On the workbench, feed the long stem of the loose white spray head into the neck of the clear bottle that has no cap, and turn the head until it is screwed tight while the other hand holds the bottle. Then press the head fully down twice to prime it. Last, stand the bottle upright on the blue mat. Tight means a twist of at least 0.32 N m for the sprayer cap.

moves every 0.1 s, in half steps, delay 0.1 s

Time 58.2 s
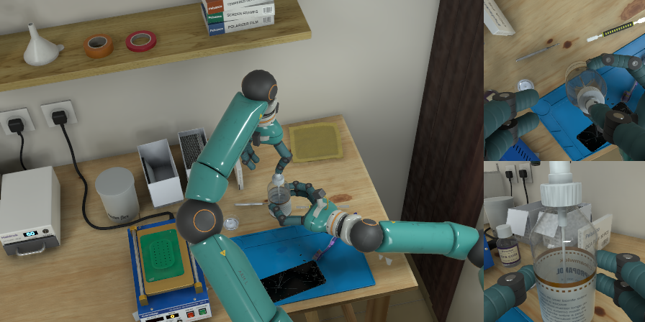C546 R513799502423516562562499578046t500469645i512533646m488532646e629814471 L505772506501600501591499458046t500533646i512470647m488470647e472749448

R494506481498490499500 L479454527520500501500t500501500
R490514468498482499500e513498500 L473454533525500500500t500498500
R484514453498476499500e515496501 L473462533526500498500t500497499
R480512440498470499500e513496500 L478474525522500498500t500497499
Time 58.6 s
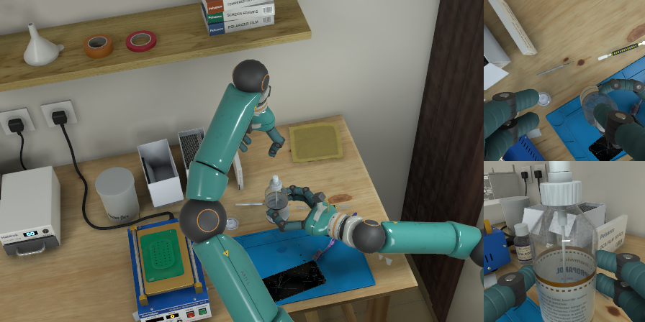C546 R511799496417516554554500584046t500469645i512532646m488532646e630813471 L501763513502599516591506459047t500534646i512470647m488470647e474747446

R477512433498464499500e511494501 L484484517514500499500
R478514439500466500500e511492501
R481516447500470500500 Lt500499500
R486518458500478500500 L500500500
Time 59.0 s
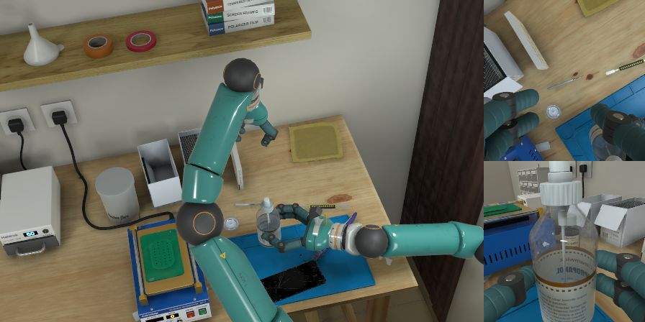C546 R506802482407516532533500595046t500469645i512532646m488532646e633812471 L498760516503597525591508459045t500532646i512470647m488470647e473747445

R490522472498486499500
R494526486
R497526496500498500500
R500524500
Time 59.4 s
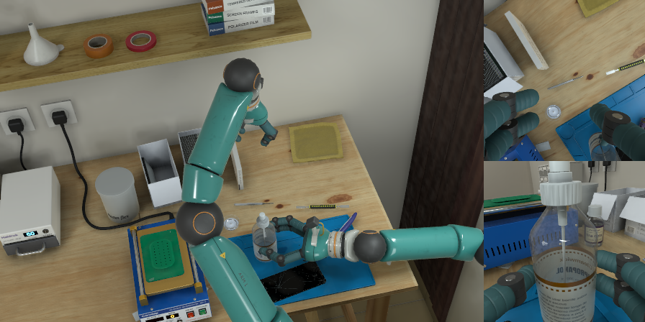C546 R504807477404517524524500597046t500469645i512532646m488532646e633813471 L498760516503597525591508459044t500531646i512470647m488470647e473747445

R502520501
R502516501
R500512500
R500506500
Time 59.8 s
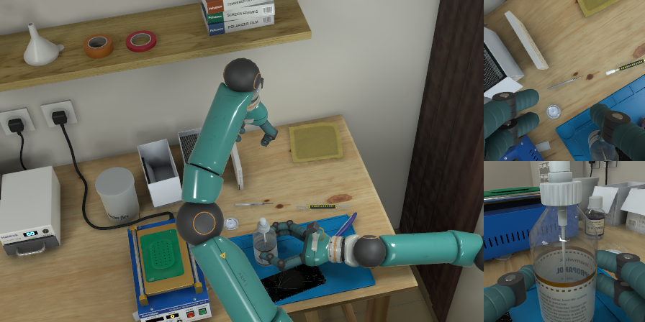C546 R504811477404516524524500597046t500469645i512532646m488532646e633817470 L498760516503597525591508459044t500531646i512470647m488470647e473747445

R500504500
hold
hold
hold
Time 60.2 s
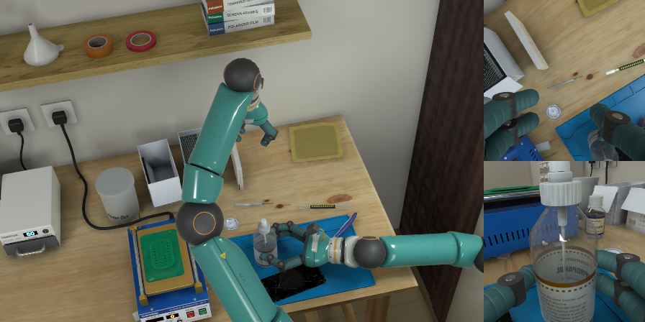C546 R504811477404516524524500597046t500469645i512532646m488532646e633818470 L498760516503597525591508459044t500531646i512470647m488470647e473747445

hold
hold
hold
hold
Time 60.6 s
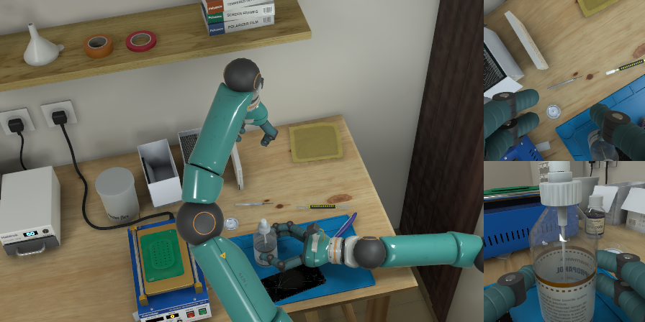C546 R504811477404516524524500597046t500469645i512532646m488532646e633818470 L498760516503597525591508459044t500531646i512470647m488470647e473747445

hold
hold
hold
hold
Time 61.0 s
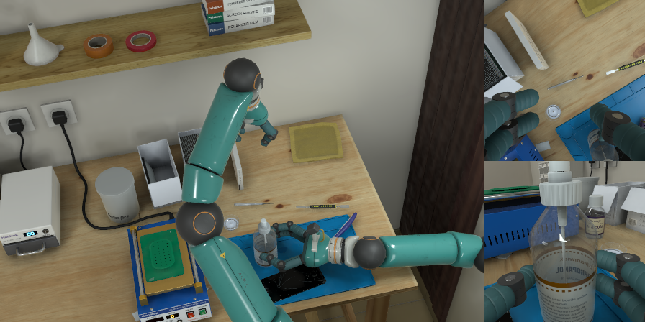C546 R504811477404516524524500597046t500469645i512532646m488532646e633818470 L498760516503597525591508459044t500531646i512470647m488470647e473747445

hold
hold
hold
hold
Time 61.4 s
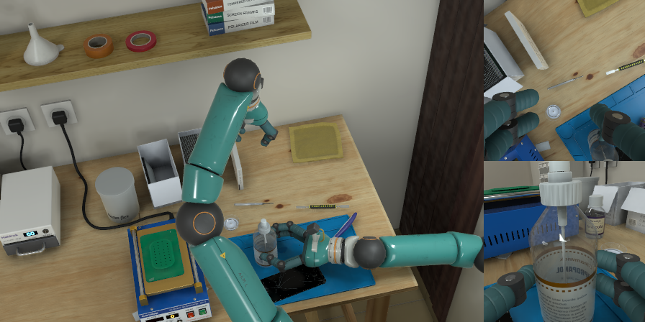C546 R504811477404516524524500597046t500469645i512532646m488532646e633818470 L498760516503597525591508459044t500531646i512470647m488470647e473747445

hold
hold
hold
hold
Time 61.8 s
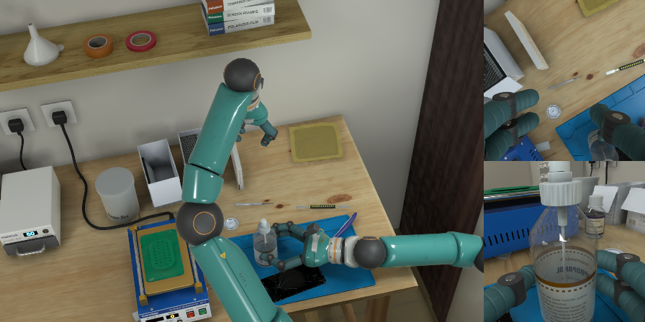C546 R504811477404516524524500597046t500469645i512532646m488532646e633818470 L498760516503597525591508459044t500531646i512470647m488470647e473747445

hold
hold
hold
hold
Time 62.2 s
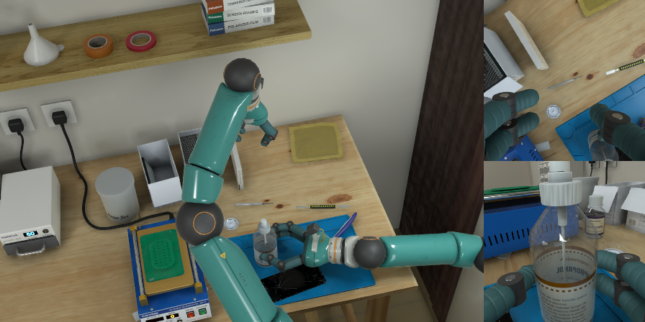C546 R504811477404516524524500597046t500469645i512532646m488532646e633818470 L498760516503597525591508459044t500531646i512470647m488470647e473747445

hold
hold
hold
hold
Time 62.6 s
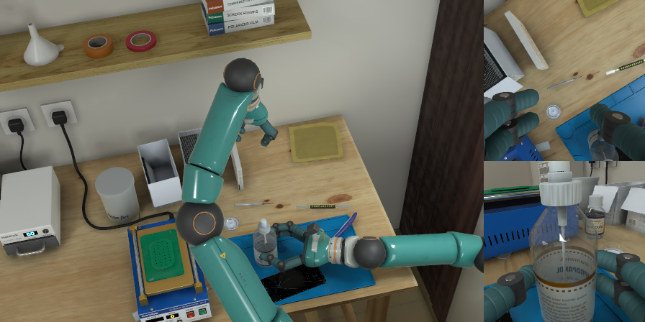C546 R504811477404516524524500597046t500469645i512532646m488532646e633818470 L498760516503597525591508459044t500531646i512470647m488470647e473747445

hold
hold
hold
hold
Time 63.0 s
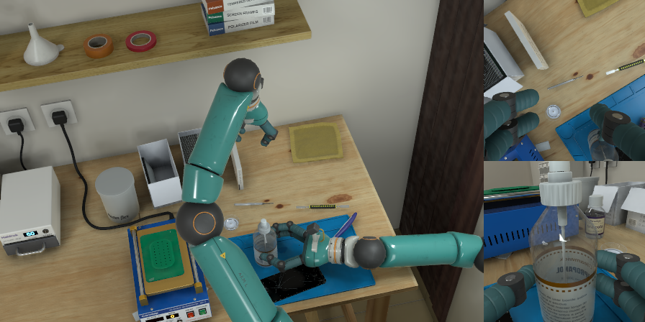C546 R504811477404516524524500597046t500469645i512532646m488532646e633818470 L498760516503597525591508459044t500531646i512470647m488470647e473747445

hold
Rt500528490i500477494m500478494
Rt500512497i500490498m500490498
Rt500499500i500501500m500501500
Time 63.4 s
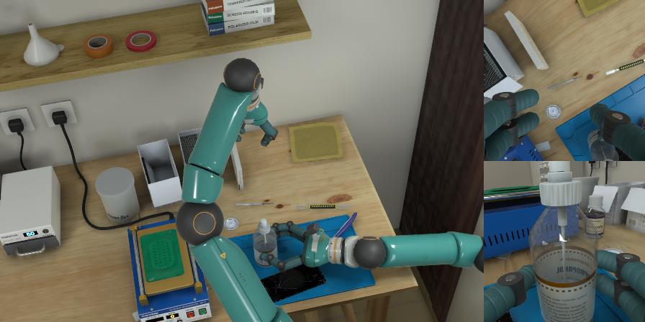C546 R504811477404516524524500597046t500469645i512533646m488532646e633818470 L498760516503597525591508459044t500531646i512470647m488470647e473747445

Rt500498500i500502500m500502500
Rt500498500i500503500m500503500
Rt500497500i500503500m500503500
Rt500494500i500506500m500506500
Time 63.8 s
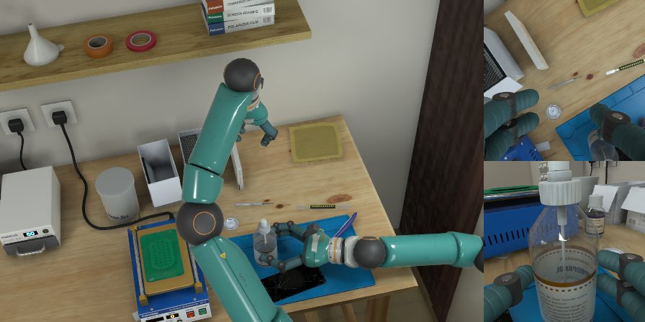C546 R504811477404516524524500597053t500465645i512536646m488535646e633818470 L498760516503597525591508459044t500531646i512470647m488470647e473747445

Rt500493500i500504500m500504500
Rt500496500
hold
Rt500498500i500502500m500503500
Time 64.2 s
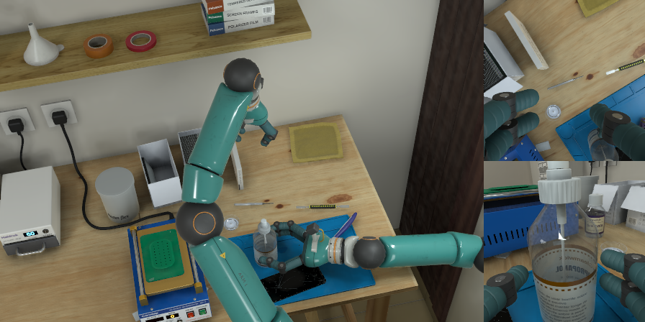C546 R504811477404516524524500597063t500459645i512540646m488539646e633819470 L498760516503597525591508459044t500531646i512470647m488470647e473747445

Rt500492500i500507500m500508500
hold
hold
hold
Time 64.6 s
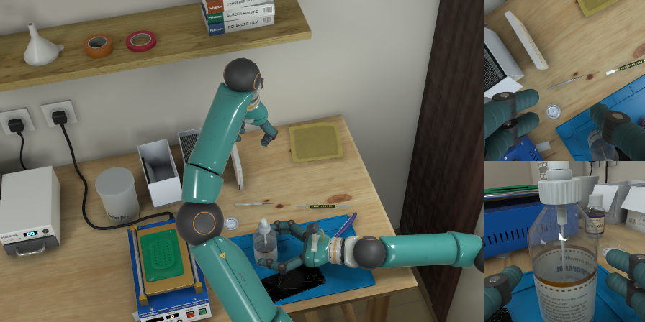C546 R504811477404516524524500597075t500453645i512545646m488546646e633818470 L498760516503597525591508459044t500531646i512470647m488470647e473747445

hold
hold
R503498499500502500500
R507494499500504500500
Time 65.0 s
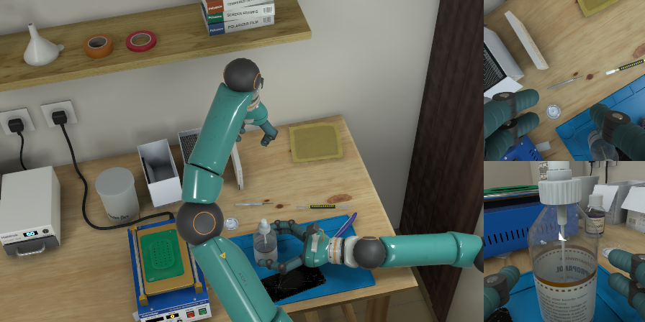C546 R504811477404516524524500597077t500452645i512546646m488547646e633818470 L498760516503597525591508459044t500531646i512470647m488470647e473747445

R514488496500508500500e504500500
R522484493500514500500e504504500
R532474490500520500500
R541464488498524499500
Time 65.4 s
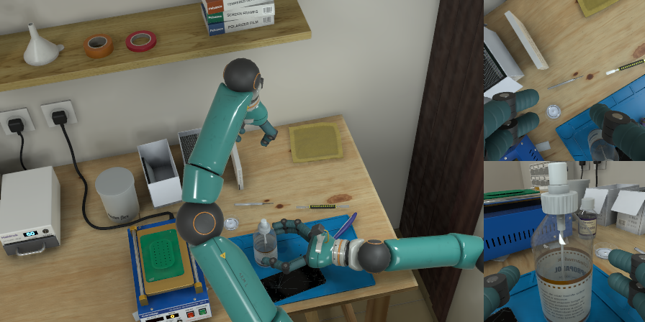C546 R508809476406516531532500595077t500452645i512546646m488547646e634819470 L498760516503597525591508459044t500531646i512470647m488470647e473747445

R546452481497528496500
R547444475498528492500
R545440474495526488500e470448509
R541442474491522486500e467448507
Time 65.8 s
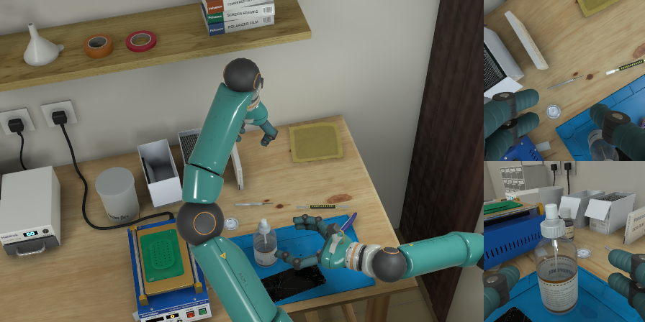C546 R519798472415521549550500587078t500452645i512546646m488547646e632816471 L498760516503597525591508459044t500531646i512470647m488470647e473747445

R530456477493514487500e472452506
R519470485494508490500
R510486494
R503494499499502497500
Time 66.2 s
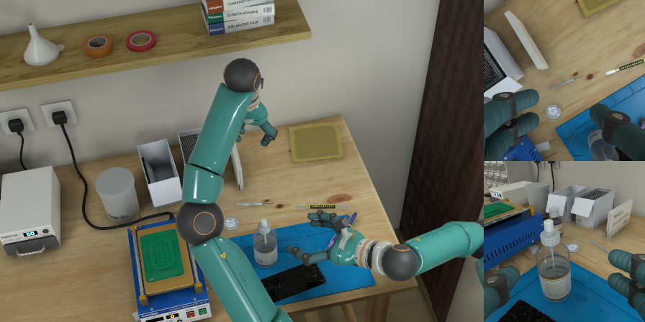C546 R525789468422530555558501582078t500452645i512546646m488547646e627806472 L498760516503597525591508459044t500531646i512470647m488470647e473747445

hold
hold
hold
hold
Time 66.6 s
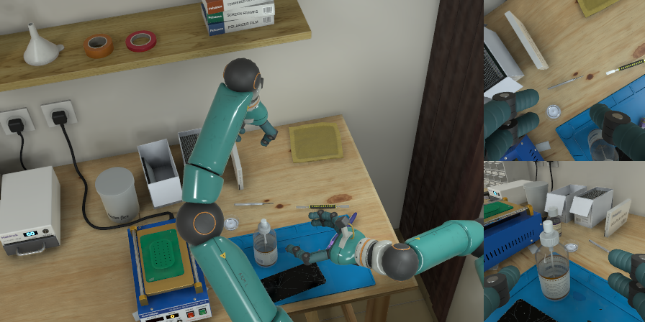C546 R525789468423530555558500581078t500452645i512546646m488547646e626805472 L498760516503597525591508459044t500531646i512470647m488470647e473747445

R500500500
hold
hold
hold
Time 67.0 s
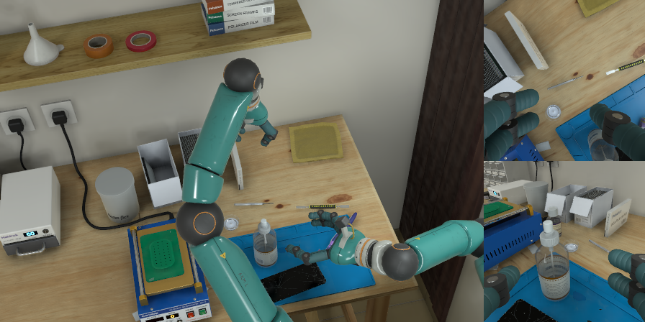C546 R525789468423530555558500581078t500452645i512546646m488547646e626805472 L498760516503597525591508459044t500531646i512470647m488470647e473747445

hold
hold
hold
hold
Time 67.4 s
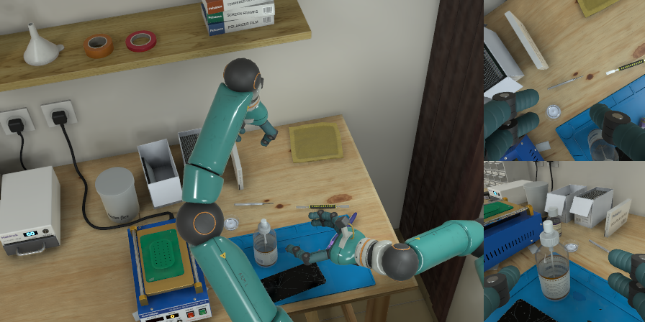C546 R525789468422530555558500581078t500452645i512546646m488547646e626805472 L498760516503597525591508459044t500531646i512470647m488470647e473747445

hold
hold
hold
hold
